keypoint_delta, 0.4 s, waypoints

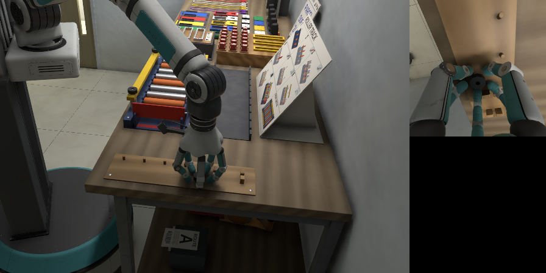R 22 604 713, 0 100 0, 94 0 34, 40, tips 0 -28 146, 27 -9 146, 16 23 146, -17 23 146, -27 -9 146. Base. Camera 1425, 3 56 83, 100 -6 0

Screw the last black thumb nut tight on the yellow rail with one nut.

R500500500514500505487499495t500507500i492502500m496492500r505493500l509503500 B500500500
